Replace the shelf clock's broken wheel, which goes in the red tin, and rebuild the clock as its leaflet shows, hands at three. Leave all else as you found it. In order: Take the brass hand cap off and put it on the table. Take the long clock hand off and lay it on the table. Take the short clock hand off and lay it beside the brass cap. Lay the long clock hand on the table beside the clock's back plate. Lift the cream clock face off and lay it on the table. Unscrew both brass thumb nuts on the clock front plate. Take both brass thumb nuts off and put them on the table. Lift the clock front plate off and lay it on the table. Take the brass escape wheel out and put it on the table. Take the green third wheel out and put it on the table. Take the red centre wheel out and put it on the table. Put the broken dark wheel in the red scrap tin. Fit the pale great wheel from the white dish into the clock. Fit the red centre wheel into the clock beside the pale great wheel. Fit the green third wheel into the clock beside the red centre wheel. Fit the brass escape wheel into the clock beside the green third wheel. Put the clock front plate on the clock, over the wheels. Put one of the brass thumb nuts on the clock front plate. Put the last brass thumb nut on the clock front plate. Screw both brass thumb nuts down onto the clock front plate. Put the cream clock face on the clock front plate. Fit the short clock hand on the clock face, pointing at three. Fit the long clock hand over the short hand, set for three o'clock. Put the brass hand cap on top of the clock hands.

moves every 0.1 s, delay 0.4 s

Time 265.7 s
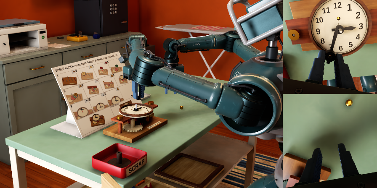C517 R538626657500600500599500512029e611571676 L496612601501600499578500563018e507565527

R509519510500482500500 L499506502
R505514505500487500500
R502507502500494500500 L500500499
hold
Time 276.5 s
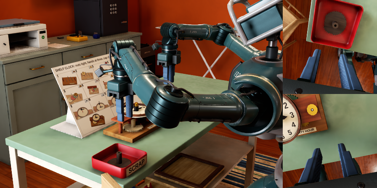C517 R529603623500600500560500580030e591559664 L487604521500600500559500580033e515570455

hold
hold
hold
hold
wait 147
done
